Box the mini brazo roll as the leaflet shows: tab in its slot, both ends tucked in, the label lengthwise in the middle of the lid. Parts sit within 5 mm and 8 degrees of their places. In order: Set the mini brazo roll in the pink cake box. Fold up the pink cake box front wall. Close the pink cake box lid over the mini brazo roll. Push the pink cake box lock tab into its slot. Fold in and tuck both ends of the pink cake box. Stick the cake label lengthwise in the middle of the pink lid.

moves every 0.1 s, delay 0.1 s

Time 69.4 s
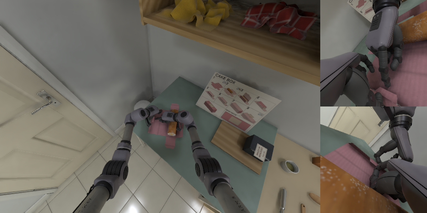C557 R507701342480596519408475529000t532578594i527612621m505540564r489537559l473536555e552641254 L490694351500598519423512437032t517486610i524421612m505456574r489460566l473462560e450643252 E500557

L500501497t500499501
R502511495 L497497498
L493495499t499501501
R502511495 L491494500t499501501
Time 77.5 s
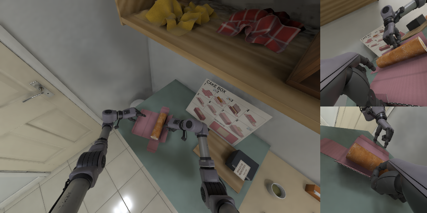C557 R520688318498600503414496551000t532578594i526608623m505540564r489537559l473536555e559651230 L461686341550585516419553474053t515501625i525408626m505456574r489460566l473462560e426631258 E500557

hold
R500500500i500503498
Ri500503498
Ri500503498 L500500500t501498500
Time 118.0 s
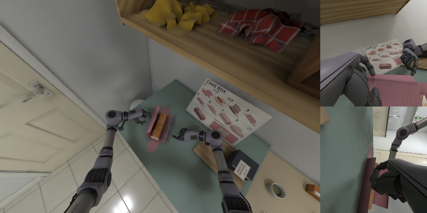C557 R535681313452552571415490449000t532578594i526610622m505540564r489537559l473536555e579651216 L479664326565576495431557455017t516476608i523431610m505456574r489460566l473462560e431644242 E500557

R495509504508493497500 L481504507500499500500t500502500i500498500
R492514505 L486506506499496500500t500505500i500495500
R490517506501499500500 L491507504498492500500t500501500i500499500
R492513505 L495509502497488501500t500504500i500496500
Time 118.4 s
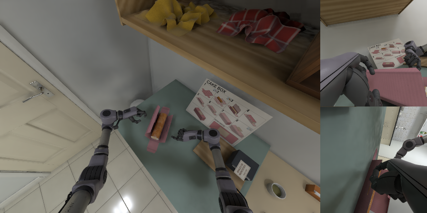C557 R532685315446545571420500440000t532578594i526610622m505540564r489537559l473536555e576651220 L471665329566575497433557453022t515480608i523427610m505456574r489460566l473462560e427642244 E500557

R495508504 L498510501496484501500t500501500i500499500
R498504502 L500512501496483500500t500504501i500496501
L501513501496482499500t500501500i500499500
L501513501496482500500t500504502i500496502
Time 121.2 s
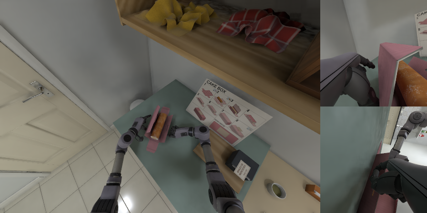C557 R521689322446545571420500440000t532578594i526610622m505540564r489537559l473536555e567651227 L478686330549579536496544410067t514510624i526398625m505456574r489460566l473462560e443655213 E500557

R497497501 L509497496507501506500t501500500
R496497501i500501499 L509498496507502506500
R495496502 L510498495508503507500t501501500
R495496502i500501499 L509497495509504507500
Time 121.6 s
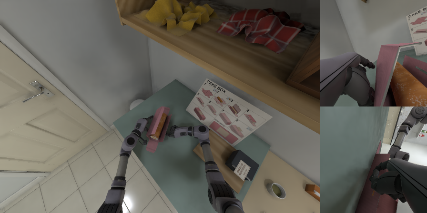C557 R520688322446545571420500440000t532578594i526610622m505540564r489537559l473536555e566651227 L482685328542580543490551415067t515509624i526398626m505456574r489460566l473462560e448655209 E500557

R495497502 L508498495508505506500t501501500i500499500
R494498502 L508499495508507506500t501501500
R494499502i500501500 L508499496508508505500t501502499
R495499502i500500501 L508499496508510504500
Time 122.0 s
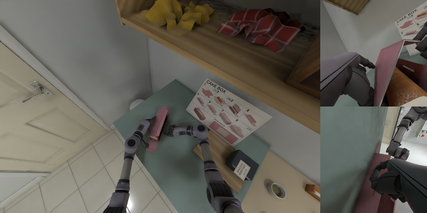C557 R518686323446545571420500439000t532578594i526610621m505540564r489537559l473536555e565651228 L486684327538578550477560424067t514509624i526398626m505456574r489460566l473462560e452655207 E500557

R495500502i500501500 L508499496507511504500t502502499i500498499
L504499497504507503500t503502500
Lt504501500
R499500500
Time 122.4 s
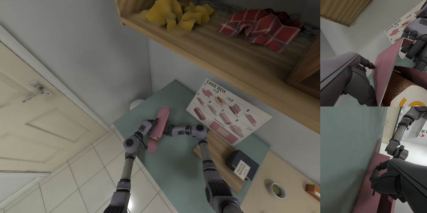C557 R516686323446545571421500439000t532578594i526610621m505540564r489537559l473536555e564651229 L488683325540575552463565434068t513511623i525399626m505456574r489460566l473462560e453655207 E500557

Lt504501500i500496499
L501501500500500499500i500495498
L502501499501505500500
L503500498501509502500t505500500i500499500
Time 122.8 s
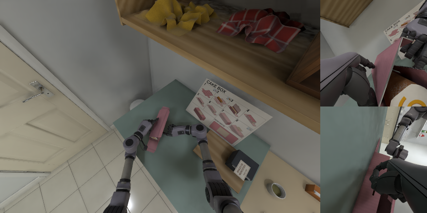C557 R516686323446545571421500439000t532578594i526610621m505540564r489537559l473536555e564651229 L488683325541575552462566435069t514512623i526398625m505456574r489460566l473462560e453655208 E500557

L502501498501508502500t505499500
L502501498501506502500t504498501i500500499
L501501498500504501500i500501500
L501501498499503501500t503497501i500503500
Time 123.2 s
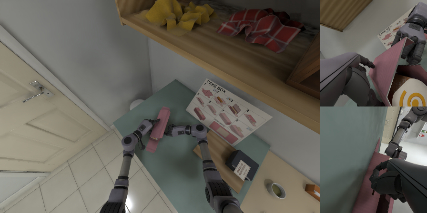C557 R516686323446545571421500439000t532578594i526610621m505540564r489537559l473536555e564651229 L489683324544576549452565441069t515511623i526397625m505456574r489460566l473462560e450655210 E500557

L500502499499502501500t503497501i500503501
Ri500501499 L500502499t501498501i499504501
L500502499499500500500t501497501
Lt500497500
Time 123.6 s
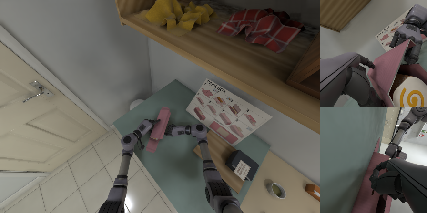C557 R516686323446545571421500439000t532578594i526610621m505540564r489537559l473536555e564651229 L489684324544577547450564442065t515508624i526399625m505456574r489460566l473462560e449655211 E500557

Ri500500501 L499501500499499500500t500494502i499508502m500500499l500500499
Ri500501500 L499501500499498500500t500487502i499515502m500500497r500500497l500500497
Ri500501500 L499501500t501483503i499518502
Lt501493501i499508501m500500497r500500497l500500497
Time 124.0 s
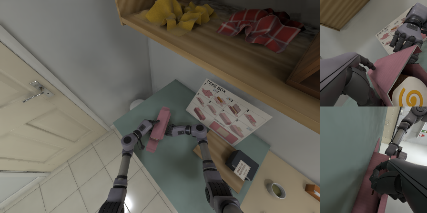C557 R516686323446545571420500439000t532578594i526610621m505540564r489537559l473536555e564651229 L489684324543577546451563440054t514501626i525406627m505456572r489460564l473462558e449655211 E500557

Lt502500500i500502500m500500497r500500497
Lm500500497l500500498
Li500501500r500500498
Ri500501500 L499501500500497499500t502503500i500499500m500501500r500500501
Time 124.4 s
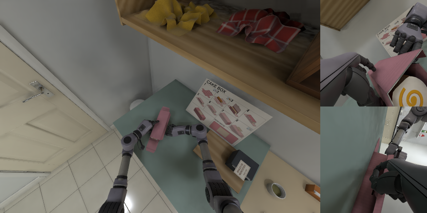C557 R516686323446545571420500439000t532578594i526610621m505540564r489537559l473536555e564651229 L489684324544577546451564440050t513498626i525408627m505456568r489460561l473462555e449655211 E500557

L498501500499495498500t502505499i501497499m500500504r500500503l500500503
L498501499499495498500t502506498i501495499m500500506r500500505l500500505
Ri500502499 L498501500499495498500t502503499i500501500
Lt502498501i500506501m500500499r500499500l500499500
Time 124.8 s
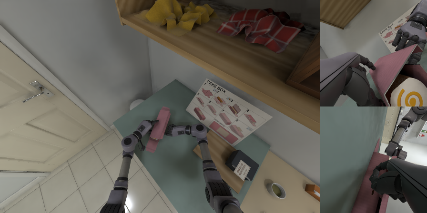C557 R516686323446545571420500439000t532578594i526610622m505540564r489537559l473536555e564651229 L488684324543576548456564437056t513502625i525404626m505456573r489460565l473463558e450655209 E500557

Lm500500497r500500497l500500497
Lt502496501i500507501m500500497r500500497
Lm500500497r500500497l500500498
Ri500501499 Lt502496500i500507500m500500497r500500497l500499498
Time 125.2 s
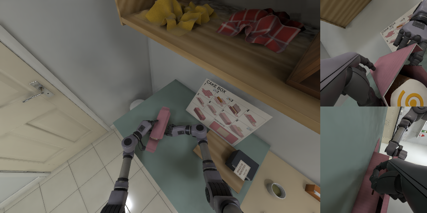C557 R516686323446545571420500439000t532578594i526610621m505540564r489537559l473536555e564651229 L488684324542576549458564436055t513501626i525406626m505456570r489460562l473462556e450655208 E500557

L500501500m500500497r500499497
Lm500500497l500499498
Ri500501500 Lt502496500
Lt502498501i500503501
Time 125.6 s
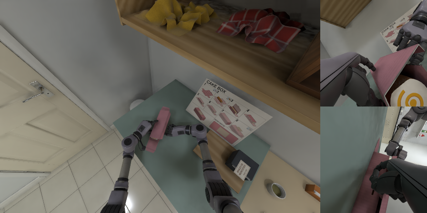C557 R516686323446545571420500439000t532578594i526610621m505540564r489537559l473536555e564651229 L488684324542576549458564436052t514500625i525408626m505456566r488459559l473461554e450655209 E500557

L501501500499502502500t501502500i500498501m500500504r500501503l500501502
L503502500499503503500t501506499i500494500m500500506r500501506l500501505
L503502501499503503500t502508499i501493499m500500506
L504501501498504503500t502508499i501494499m500500505r500500504l500501504
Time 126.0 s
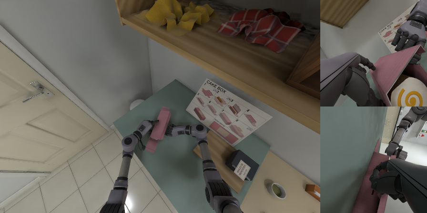C557 R516686323446545571420500439000t532578594i526610621m505540564r489537559l473536555e564651229 L488685324542578547454563437057t513503625i525403626m505457571r489460563l473462557e450655209 E500557

L503501501498504504500
L502502501498504503500t503503499m500500501l500500501
L502502500498503502500
L501501500499501502500
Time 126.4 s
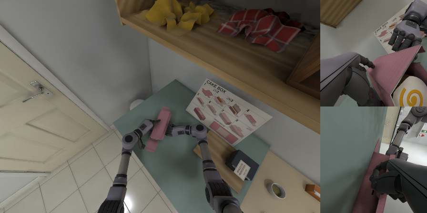C557 R516686323446545571420500439000t532578594i526610621m505540564r489537559l473536555e564651229 L490685324541581543447559438066t514508624i526398625m505457574r489460566l473463560e448655212 E500557

Li500502501
Lt503501500
Li500503501
hold
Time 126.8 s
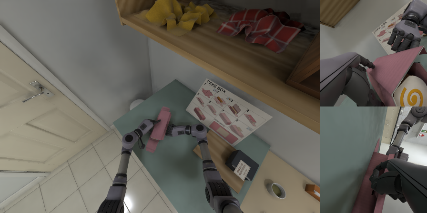C557 R516686323446545571420500439000t532578594i526610621m505540564r489537559l473536555e564651229 L490685324540582542446558439066t515509624i526398626m505457574r489460566l473462560e448655213 E500557

Lt501495501
Lt501489502i500506501m500500498r500500499l500500499
Lt500490502m500500497r500500497l500500497
L500501500498498500500t501491502i500507502m500500497
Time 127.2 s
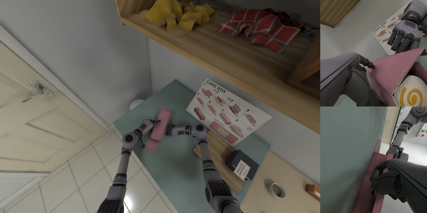C557 R516686323446545571420500439000t532578594i526610621m505540564r489537559l473536555e564651229 L490685324540582542446558439062t514505624i525399626m505457573r489460565l473462559e448655213 E500557

L499501500497497500500t501492501i499507502m500500497r500500497l500500498
L499501499498496500500t502495500i500506501m500500497r500500497l500500498
Ri500501500 L498501499498495500500m500500497l500500498
L498501499498495499500m500500497r500499498l500499498
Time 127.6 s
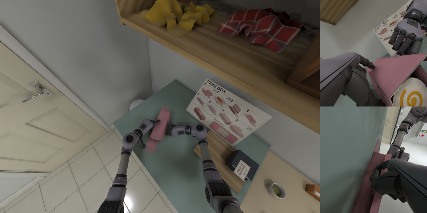C557 R516686323446545571420500439000t532578594i526610621m505540564r489537559l473536555e564651229 L489685324538583542449556435056t512500625i525400626m505456569r489460561l473462556e448655212 E500557

L498502499498495499500t503500500i500504501
L498502499498495499500t503501501i500503501m500499500
L498501499499496499500i500502501m500500502r500500501l500500501
L499501499499497500500t503503500i500502501m500500503r500501502
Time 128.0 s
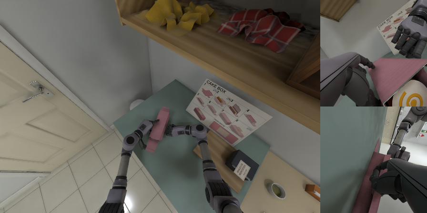C557 R516686323446545571420500439000t532578594i526610622m505540564r489537559l473536555e564651229 L488685324537583542454556431056t512499625i525399626m505456567r488459560l473461554e449655210 E500557

L500502499499498500500r500501502l500500502
Ri500501499 Lt503502500i500504501m500500502r500500502
Lt503499500i499506501m500501500r500499500
Lt503500500i500505501m500500499l500500499
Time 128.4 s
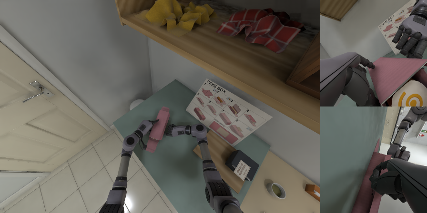C557 R516686323446545571420500439000t532578594i526610621m505540564r489537559l473536555e564651229 L488685324536583543456556430057t512500625i526399626m505456570r489459562l473461556e449655209 E500557

Lt503501500i500503501r500500499
R500500499500501500500 Lt503502500r500501500
R501501497 Lt503503500i500503501m500500501r500501501l500500501
R504502495500502500500 L501501500500500500500m500500502
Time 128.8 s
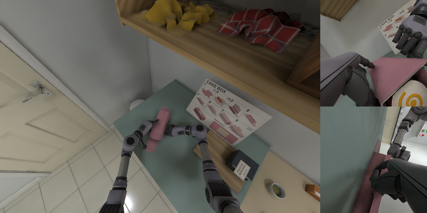C557 R516686323446545571420500440000t532578594i526610621m505540564r489537559l473536555e564651228 L488685324536583543456556430057t512500625i526398626m505456569r489459562l473461555e449655209 E500557

R506502493i500501500 L501501500500501500500i500502501r500500502l500501502
R510502491500501500500 L501502500500501500500t503501500
R516502492 L501501500500501501500t503499500i500505501r500499500
R519494493 L502501500t502498500m500500498r500500498l500499498
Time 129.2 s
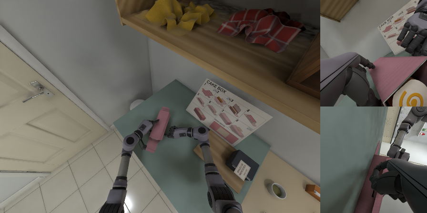C557 R520687320448545572419500441000t532578594i527611621m505540564r489537559l473536555e566652225 L488685324537582543454556431058t513501625i525399626m505456571r489460564l473462557e449655209 E500557

R516483494i500499500
R508479497 Lt502499500i500502500r500500498
R498482501 L500502500499500500500t503500500i500501500
R492488503 Lm500500501r500500501l500500501
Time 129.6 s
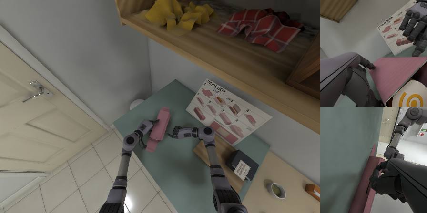C557 R525680318448545572419500441000t532578594i526610621m505540564r489537559l473536555e571652222 L488685324537582543454556432058t512502624i525401626m505456569r489459561l473461555e449655210 E500557

R491495503 Lt503501500i501500500
R493500502 L500502499m500500502r500500502l500501502
hold
Lr500500501
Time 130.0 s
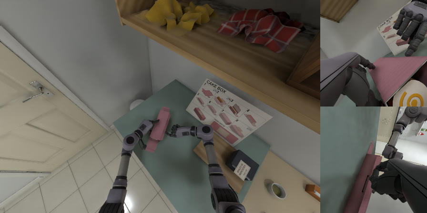C557 R522678319448545572419500441000t532578594i526610621m505540564r489537559l473536555e569652223 L488685324537582543454556432059t513502624i525400626m505456571r489459563l473462557e449655210 E500557

Lt502501500m500500501r500500501
Ll500500501
Li500500499m500500501
Lr500501501
R501501499 Lm500500501
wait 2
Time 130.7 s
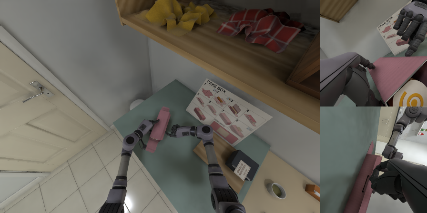C557 R522678319448545572419500441000t532578594i526610621m505540564r489537559l473536555e569652223 L488685324537583543454556432059t513502624i525400626m505456573r489460565l473462558e449655210 E500557

R499500500
R497500501
R496501502
R495501501 L500502500500499500500
R496501501
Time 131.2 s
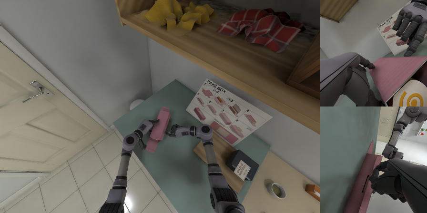C557 R521678320448545572419500441000t532578594i526610621m505540564r489537559l473536555e568652224 L488685324537583543454556432059t513502624i525400626m505456573r489460565l473462558e449655210 E500557

R496500501 L500502499499498500500
R496500501
R496500501 L499502499499498500500
R496501501 L499502499499497499500
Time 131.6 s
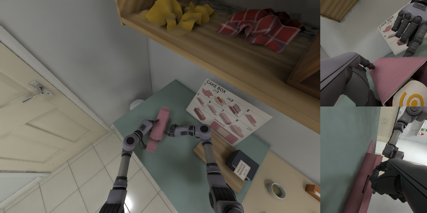C557 R520678320447545572419500441000t532578594i526609621m505540564r489537559l473536555e567652224 L488685324537582543455557431059t513502624i525400626m505456573r489460565l473462558e449655209 E500557

R496501501i500501500
L500502499499498500500
hold
Ri500502500
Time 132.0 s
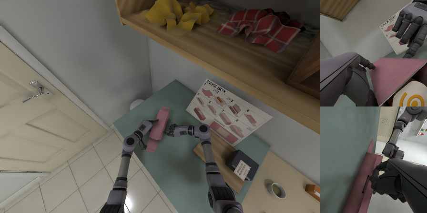C557 R519679321447545572419500441000t532578594i526609622m505540564r489537559l473536555e566652225 L487685324536582544458557429059t513502624i525400626m505456573r489460565l473462558e449655208 E500557

hold
hold
Ri500503499
R498501500i500501499
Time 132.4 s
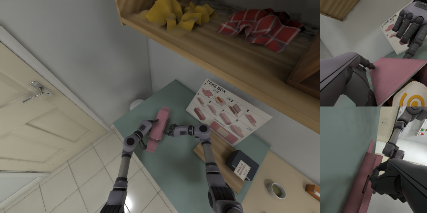C557 R519679321447545572419500441000t532578594i526609622m505540564r489537559l473536555e566652225 L487685324536582545458557429059t513502624i525400626m505456573r489460565l473462558e449655208 E500557

L501503499498499501500
R498502500i500503499 L501503499497499501500
R498502500i500503499
R497502500i500504498 L500503499498499501500
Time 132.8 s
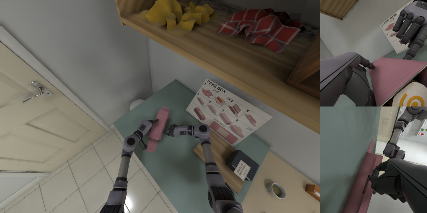C557 R518679321447545572419500441000t532578594i526609622m505540564r489537559l473536555e566652225 L487685324535583544459556428059t512502624i525400626m505456573r489460565l473462558e449655208 E500557

R497503500 L500503498497499501500
L501504498497499501500
R499502500
R499501500 L501503499498500501500
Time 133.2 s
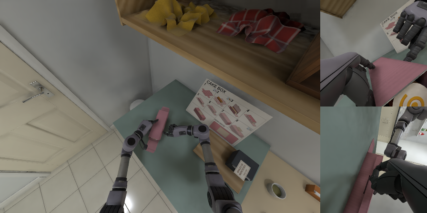C557 R518680321447545572419500441000t532578594i526609621m505540564r489537559l473536555e565652225 L487685324534584543459554427059t512502624i525399626m505456573r489460565l473462558e449656208 E500557

Ri500504499 L501503499
hold
hold
hold
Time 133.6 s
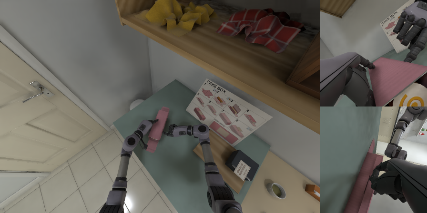C557 R518680321447545572419500441000t532578594i526610621m505540564r489537559l473536555e565652225 L487685324534584542459554426059t512502624i525399626m505456573r489460565l473462558e449655208 E500557

hold
R498501500
L501504499498500501500
R498501500
R498502501i500504498 L501504498498500502500
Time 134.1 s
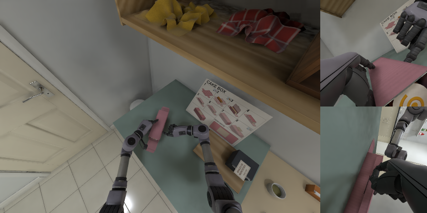C557 R517680321447545572419500441000t532578594i526610622m505540564r489537559l473536555e565652225 L487685324534584542459553426059t512502624i525399626m505456573r489460565l473462558e449655208 E500557

hold
hold
R497502500 L501504499498500501500
Ri500503499
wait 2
R499501500
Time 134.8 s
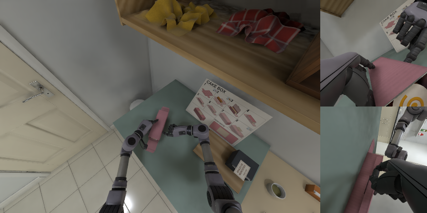C557 R517680321447545571420499440000t532578594i526610621m505540564r489537559l473536555e565652225 L487685324533585542458553426059t512502624i525399626m505456573r489460565l473462558e449655208 E500557

R500501499 L500502499
R503500498i500503499 L498500500
R507499497 L497498500
R518495496i500498500 L499492501t502501500
R526492495500501500500i500497501 L501487502500502502500
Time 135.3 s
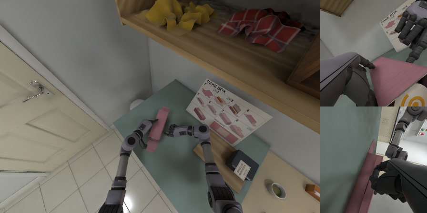C557 R519680321447545572419500441000t532578594i527613620m505540564r489537559l473536555e566652224 L486684324533585541458552426059t514503624i525400626m505456573r489460565l473462558e448655209 E500557

R522493498496505501500 L503489502502508504500t500502500
R513495501492510502500 L503494502503513507500t500503500m500500501r500500501l500500501
R506497503490512502500 L503497502504515508500t500504500
R505498503489513502500 L505496502504515508500m500500501
